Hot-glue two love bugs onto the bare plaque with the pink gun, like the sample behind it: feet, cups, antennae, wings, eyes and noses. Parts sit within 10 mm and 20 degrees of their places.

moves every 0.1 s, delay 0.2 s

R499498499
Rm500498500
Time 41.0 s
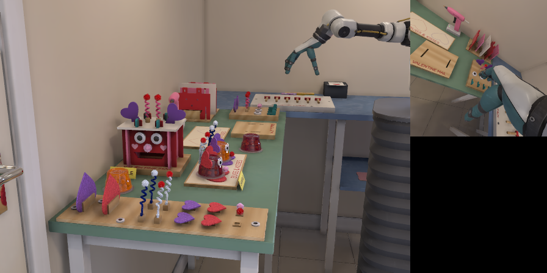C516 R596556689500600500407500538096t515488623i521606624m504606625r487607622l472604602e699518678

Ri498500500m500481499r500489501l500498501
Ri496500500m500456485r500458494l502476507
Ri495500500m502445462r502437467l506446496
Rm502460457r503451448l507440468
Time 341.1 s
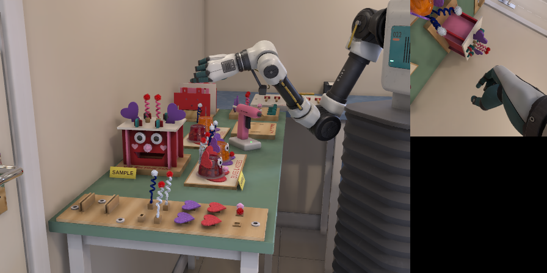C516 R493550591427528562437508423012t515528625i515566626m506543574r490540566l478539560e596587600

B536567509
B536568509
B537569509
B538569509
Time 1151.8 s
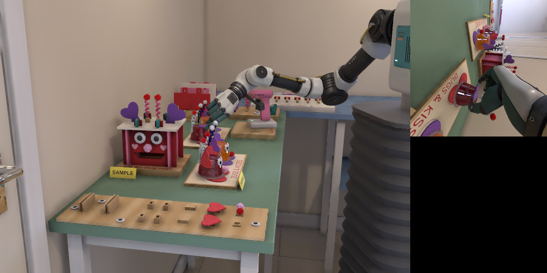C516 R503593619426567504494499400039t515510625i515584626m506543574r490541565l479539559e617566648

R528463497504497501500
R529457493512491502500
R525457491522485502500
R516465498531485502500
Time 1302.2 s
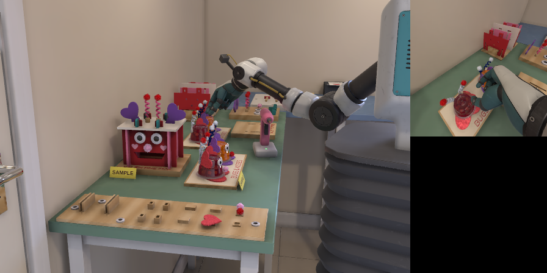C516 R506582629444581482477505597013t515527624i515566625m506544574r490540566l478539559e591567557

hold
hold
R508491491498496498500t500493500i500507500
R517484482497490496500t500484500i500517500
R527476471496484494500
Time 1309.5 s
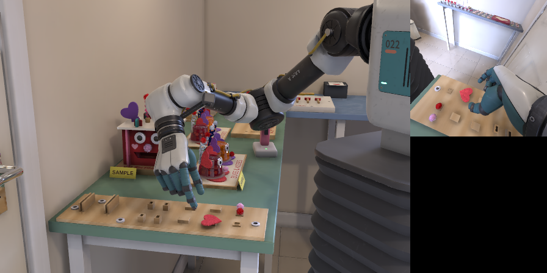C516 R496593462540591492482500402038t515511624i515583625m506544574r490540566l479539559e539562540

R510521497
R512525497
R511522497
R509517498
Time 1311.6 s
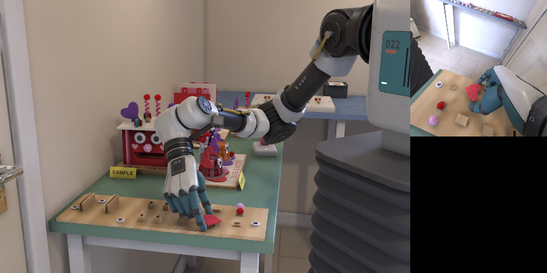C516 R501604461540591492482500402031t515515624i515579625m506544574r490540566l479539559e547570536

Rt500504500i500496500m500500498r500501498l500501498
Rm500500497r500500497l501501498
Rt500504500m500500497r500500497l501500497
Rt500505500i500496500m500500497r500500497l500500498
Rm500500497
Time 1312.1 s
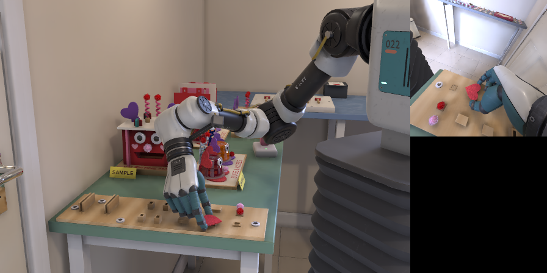C516 R501604461540591492482500402028t515517624i515576625m506544571r490540563l479539557e547570536

Rt500505499r500501498l500501499
Ri500496499
Rt500503499
R501495499t500502500i500498500m500500501r500500501l500500501
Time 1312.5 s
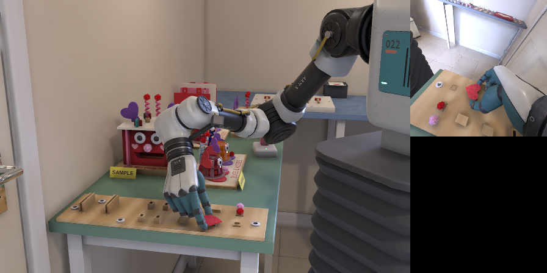C516 R501604461540591492482500402027t515518624i515576625m506544569r490541561l479540555e547570536

R501486499t500503500i501497500
R501478499t500505500i501496500
R500476499t500504500l501500500
R500481499t500503500i500497500
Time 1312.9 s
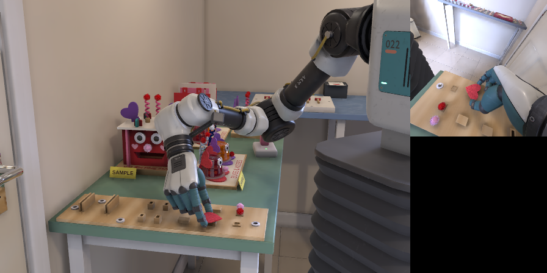C516 R501601461540591492482500402026t515518624i515575625m506544569r490541562l478540556e545568538

R500489499t500502500i500498500
Rm500500501r500500501
Rt500501500l500499501
Ri500499500m500500502r500500502
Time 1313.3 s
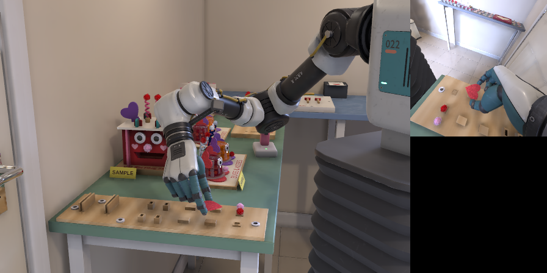C516 R501596461540591492482500402026t515518625i515575626m506544570r490541562l479540556e543564540

R500498500501501500500
R497492504504505497500l500500501
R492484510507511493500m500500501
R486474517511519489500
R482466521514525487500
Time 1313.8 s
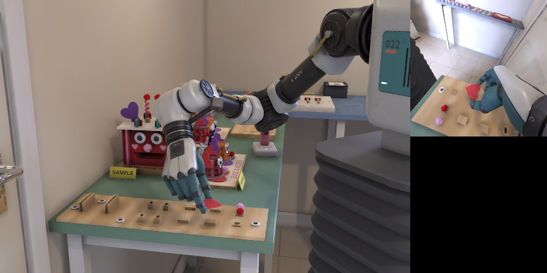C516 R500594462542591493478503402027t515518625i515575626m506544572r491541564l479539557e543563541

R480460521515529486500
R479457519515531486500r500499501l500500501
R477454516513533487500
R476452514511533488500
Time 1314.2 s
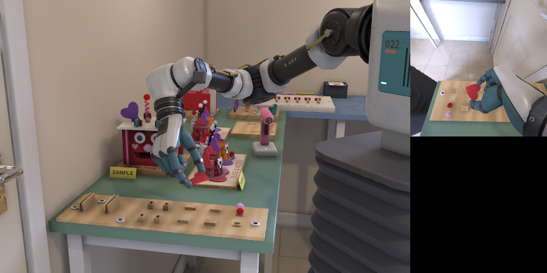C516 R492580470556583492447528420027t515518625i515576626m506544572r491541564l479539558e534542551

R473449512509534490500m500500501
R471447511506534492500
R467447513504533494500
R467451515502529495500
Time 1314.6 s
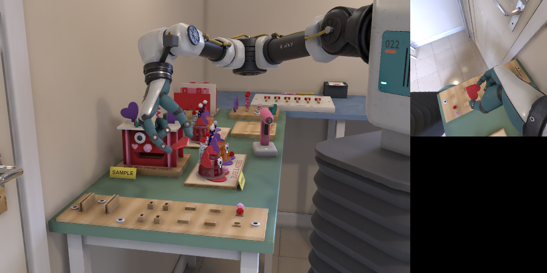C516 R484563475560577479426544449027t515518625i515576626m506544573r491540565l478539559e531529554

R468464520504523496500
R471479524506517497500
R478493524508512498500
R486500521508508498500
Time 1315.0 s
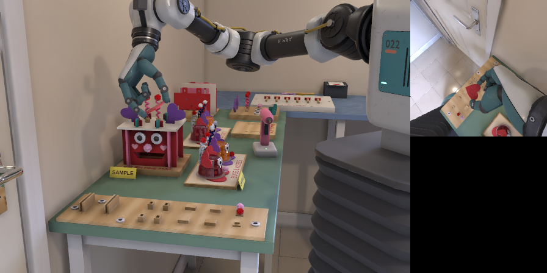C516 R471547481554575461416550481027t515518625i515576626m506544573r491540565l478539559e528525553

R495502513
hold
hold
hold
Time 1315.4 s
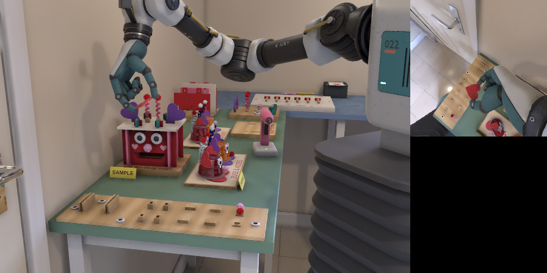C516 R466547488552577462416553493027t515518625i515576626m506544573r491540565l478539559e525531548

R501499499501500500500
hold
hold
hold
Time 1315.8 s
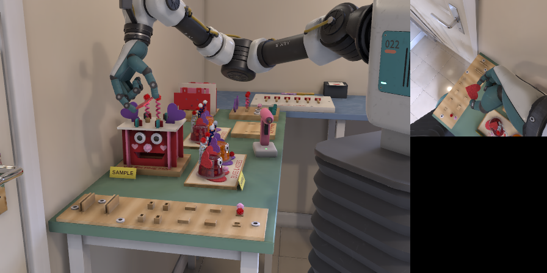C516 R466547488552577463416553493027t515518625i515576626m506544573r491540565l478539559e525530549

B498501497
B493505485
B485510467
B478516450
B472520438
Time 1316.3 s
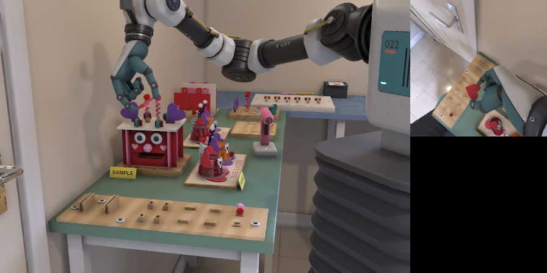C516 R467548490551577463416553495027t515518625i515576626m506544573r491540565l478539559e527531549

B469523433
B469523432
B472521437
B477516449
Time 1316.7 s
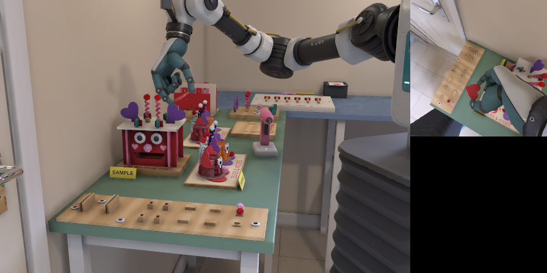C516 R489547509544577455416553508027t515518625i515576626m506544573r491540565l478539559e557530559

R495500499500500500500 B484511465
B493505484
hold
hold
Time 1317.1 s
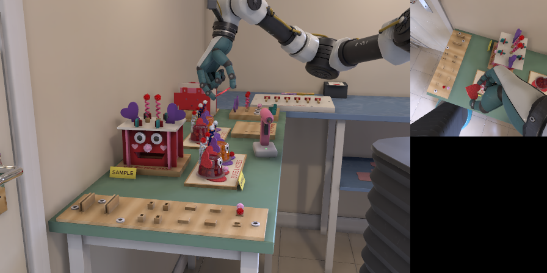C516 R513547524536578448418553521027t515518625i515576626m506544573r491540565l478539559e587531562

R498499499
hold
hold
hold
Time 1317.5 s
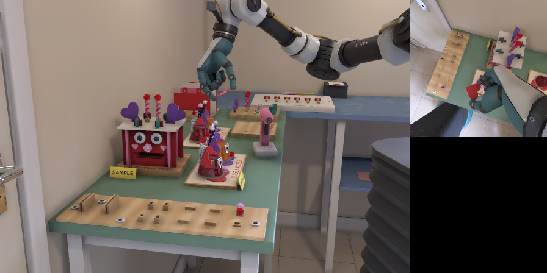C516 R511547525537577448418553521027t515518625i515576626m506544573r491540565l478539559e587531562

hold
hold
R499492491496507497500
R499485483491514494500
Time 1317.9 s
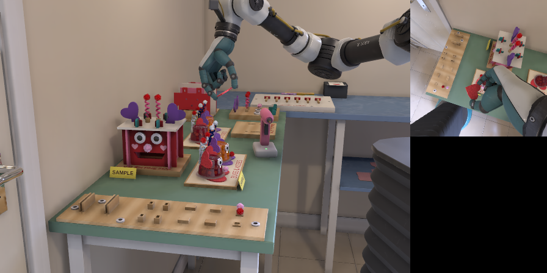C516 R512547524536578448418553521027t515518625i515576626m506544573r491540565l478539559e587531562

R496480479487523491500
R492480485487528489500
R486489503491531490500
R481499522496532491500
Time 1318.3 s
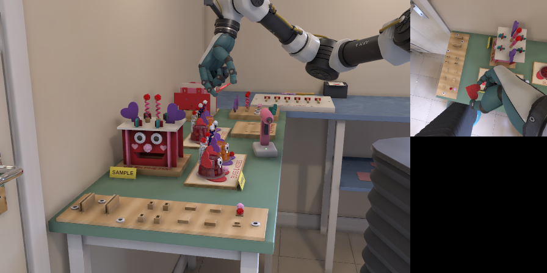C516 R511543519532570436425560528027t515518625i515576626m506544573r491540565l478539559e585531561

R480511542502530494500
R483518554507528495500
R491522561511525495500
R497524562513523494500
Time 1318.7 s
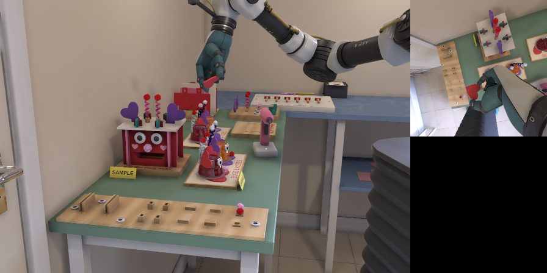C516 R503542525510562422449571549027t515518625i515576626m506544573r491540565l478539559e584532560

R504523562515521493500
R509522561516520492500
R515521562517521491500
R520519561518523490500
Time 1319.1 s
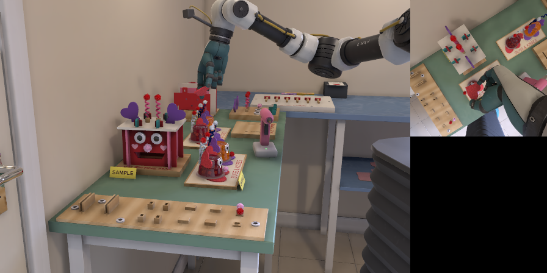C516 R501552552491575434477563574027t515518625i515576626m506544573r491540565l478539559e589529563

R524517560518526490500
R525516558518530491500
R521517557518534495500
R514519554517535500500
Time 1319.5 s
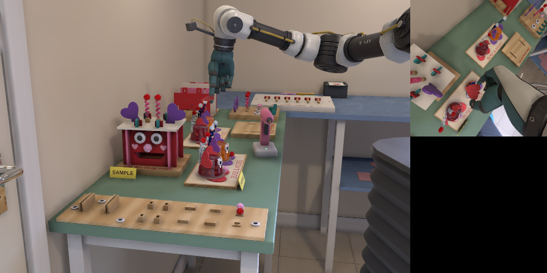C516 R506560574485587453505548588027t515518625i515576626m506544573r491540565l478539559e592527565

R504524553518532506500
R494529552519527509500
R486535547522518509500
R481538537523509505500
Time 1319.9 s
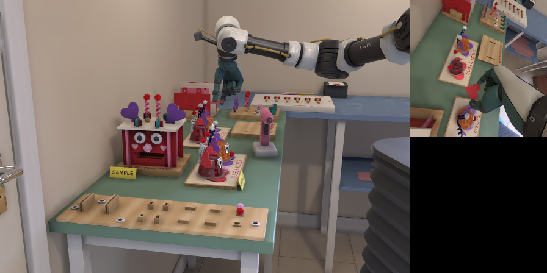C516 R511567597472594483544529585027t515518625i515576626m506544573r491540565l478539559e591533563

R480534522522502500500
R482525508518498497500
R488513500512497497500
hold
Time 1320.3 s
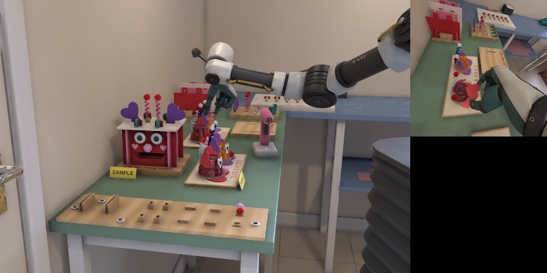C516 R505581614464592513556510582027t515518625i515576626m506544573r491540565l478539559e579550550

hold
hold
hold
hold
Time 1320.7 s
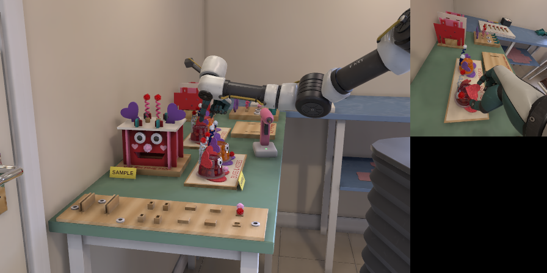C516 R501585615466592522554500584027t515518625i515576626m506544573r491540565l478539559e575554544

R501498498
R502498498
hold
hold
hold
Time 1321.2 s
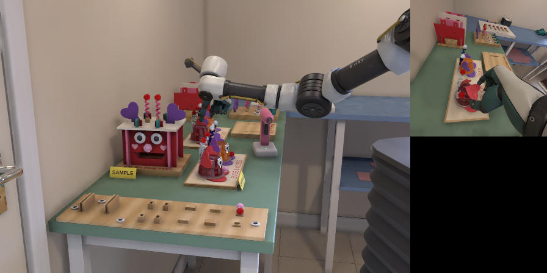C516 R501585614466592522554500584027t515518625i515576626m506544573r491540565l478539559e575554544

R500505498503500499500
R499513498506500497500
R499517498507500497500
R499514499506500498500
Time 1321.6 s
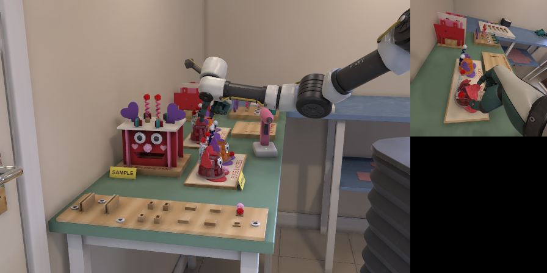C516 R501586614467591524554498584027t515518625i515576626m506544573r491540565l478539559e575554544

R500509499
R501506498
hold
hold
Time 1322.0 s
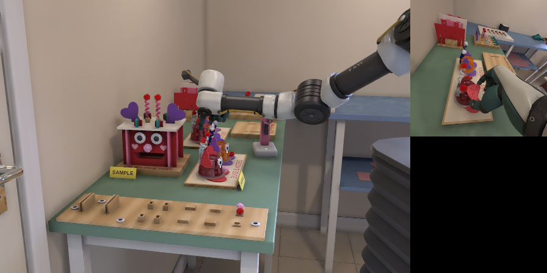C516 R501592615470590530554491584027t515518625i515576626m506544573r491540565l478539559e573557540

hold
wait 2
R502498500
hold
hold
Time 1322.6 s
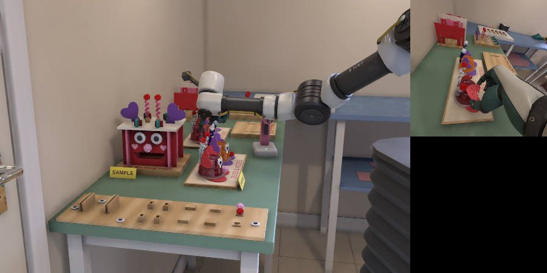C516 R501593614469590530554491584027t515518625i515576626m506544573r491540565l478539559e573558540

hold
Rt500501500
Rt500501500i500499500
Rt500499500i500501500
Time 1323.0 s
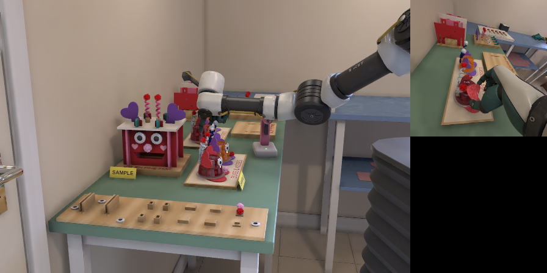C516 R501593615469590530554491584027t515518625i515576626m506544573r491540565l478539559e573558540

Rt500497500i500504500
Rt500494500i500506500
Rt500493500i500507500
Ri500504500m500500501r500500501l500500501
hold
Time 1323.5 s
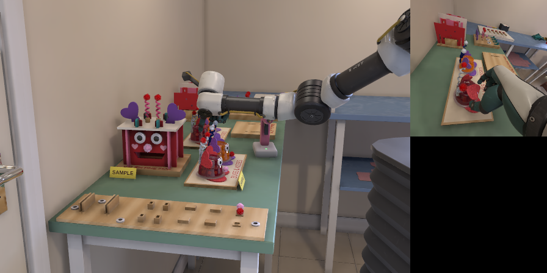C516 R501593615469590530554491584033t515514625i515580626m506544573r491540565l478539559e573558540

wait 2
R503488497
R505477495
R508465493500500500500
R510461491
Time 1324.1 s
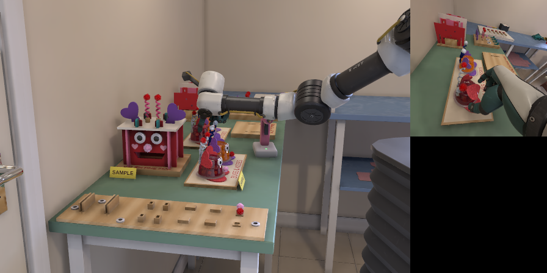C516 R501592615470590530554491583038t515510625i515583626m506544574r491540566l478539560e574558540

R507466490499496498500
R502476491497491495500
R495482491494482491500
R492482491491476488500
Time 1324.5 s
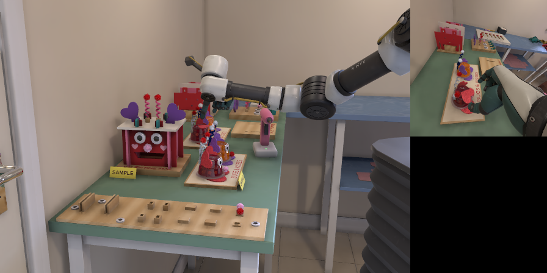C516 R504579612470591529553491584038t515510625i515583626m506544574r491540566l478539560e579555546

R496475492483474487500
R502469493475477488500
R504468491470478494500
R501474487469477501500
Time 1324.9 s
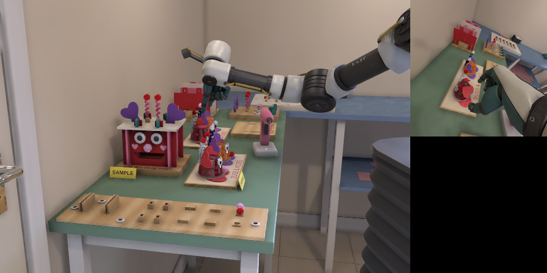C516 R502573608478597511527496596039t515510625i515583626m506544574r491540566l478539560e579550550

R494482483473475507500
R487488481479474511500
R486493481486478512500
R489496485492485510500
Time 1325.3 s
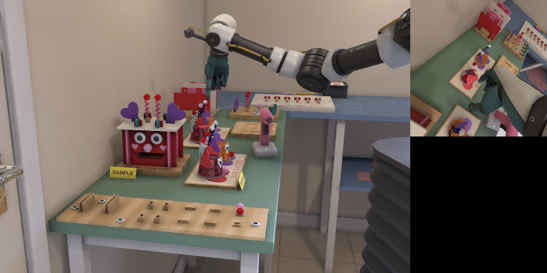C516 R501563602483592464493535593039t515510625i515583626m506544574r491540566l478539560e579535557

R494498490496492506500
hold
hold
hold
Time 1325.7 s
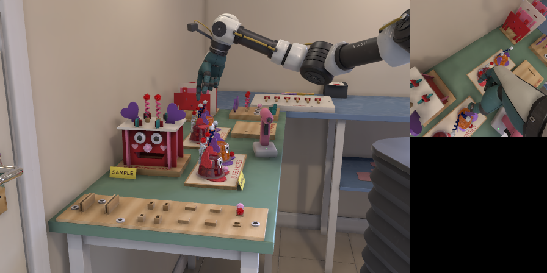C516 R497562597482586452472543586039t515510625i515583626m506544574r491540566l478539560e581533559

hold
hold
hold
R502499498
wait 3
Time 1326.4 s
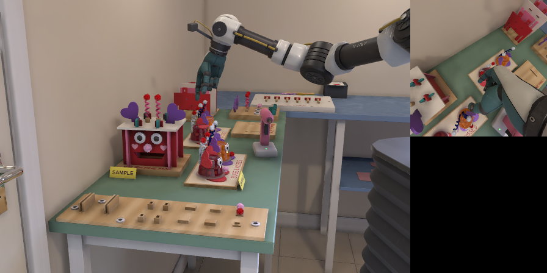C516 R496562596481585451472543586039t515510625i515583626m506544574r491540566l478539560e581533559

hold
B498497496
B495492490
B491486483
R504499502 B487481476
B483477469
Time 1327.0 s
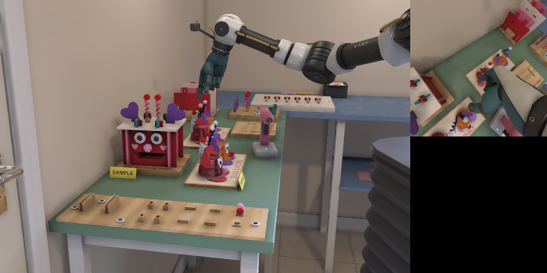C516 R500562600481586452474543587039t515510625i515583626m506544574r491540566l478539560e584533561

B480473464
B478469460
B476467458
B476467456
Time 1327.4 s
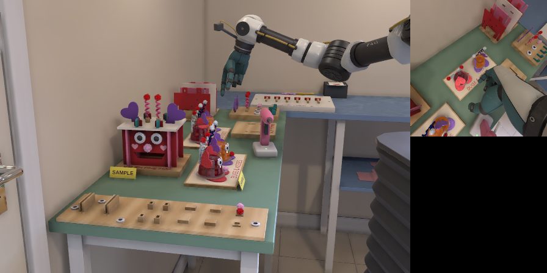C516 R520562623476585454481543588039t515510625i515583626m506544574r491540566l478539560e599533574

B476467457
B477467457
B478470461
B480473463
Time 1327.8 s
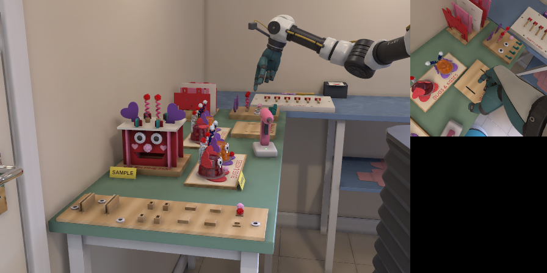C516 R551562649471585457492543590039t515510625i515583626m506544574r491540566l478539560e623533591

B483477469
B487481475
B490486482
B494492490
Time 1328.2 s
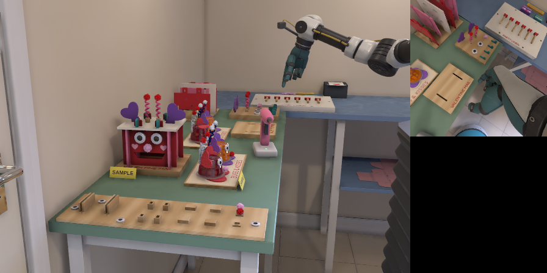C516 R579562668466585460501543590039t515510625i515583626m506544574r491540566l478539560e645533603

hold
hold
hold
hold
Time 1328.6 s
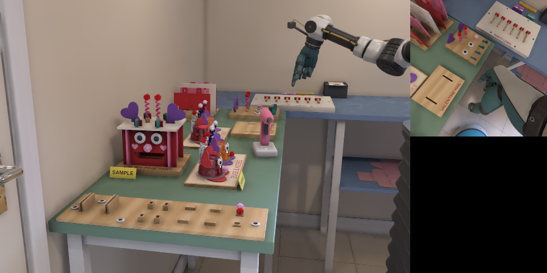C516 R586562672465585461504543590039t515510625i515583626m506544574r491540566l478539560e653533607

hold
hold
hold
hold
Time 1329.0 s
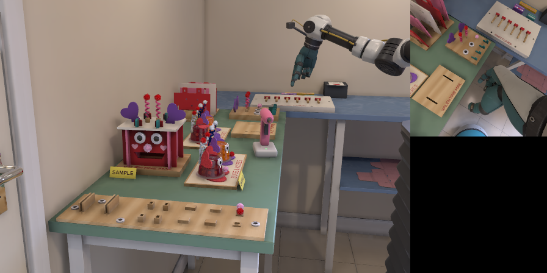C516 R585562672466585461504543590039t515510625i515583626m506544574r491540566l478539560e652533607

R493507488498494502500
R485516478494487505500
R475527466491479509500
R470531458489475512500
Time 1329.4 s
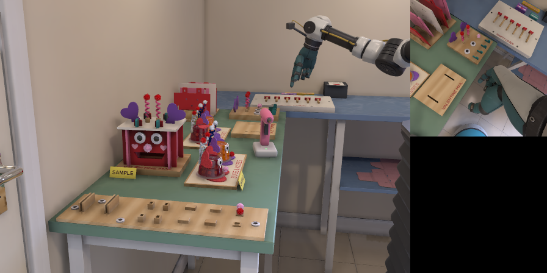C516 R584564670466584458499544590039t515510625i515583626m506544574r491540566l478539560e652533607

R468533450489473515500
R469531446488473518500
R470528443488474521500
R471525442488475523500
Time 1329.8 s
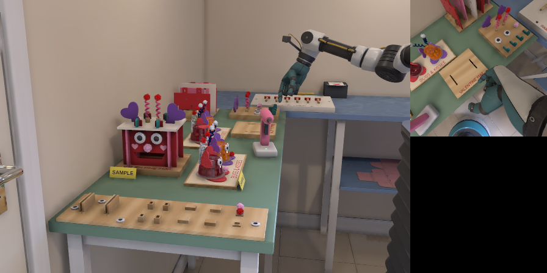C516 R573576653471572436464553577039t515510625i515583626m506544574r491540566l478539560e652538605

R473521439488477527500
R474518438487480530500
R476513438487484534500
R478509440486489536500
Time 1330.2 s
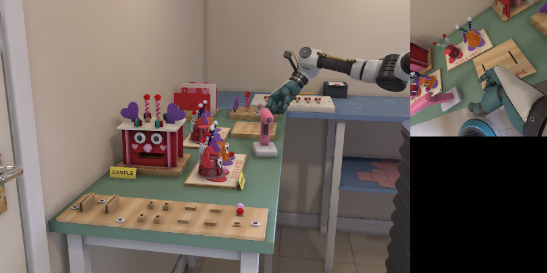C516 R562585630475551418427546550039t515510625i515583626m506544574r491540566l478539560e652546602

R481505446487496536500
R485501455487502534500
R489499468490505527500
R494498480493505519500
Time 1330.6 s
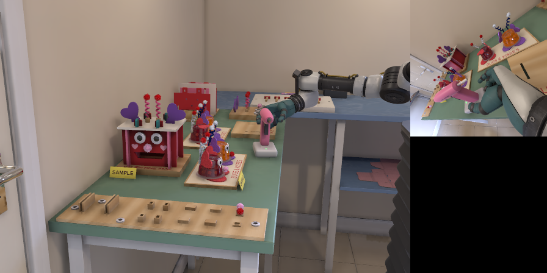C516 R553587607468520408407511535039t515510625i515583626m506544574r491540566l478539560e654557596

R497498490496504510500
hold
hold
hold
